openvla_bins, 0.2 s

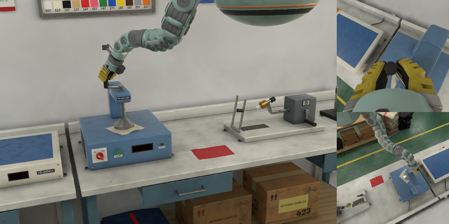R -282 -159 1720, -49 66 57, 56 -26 79, 19. Camera 1520, -3 -96 -29

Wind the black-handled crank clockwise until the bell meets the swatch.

138 121 149 128 128 128 9
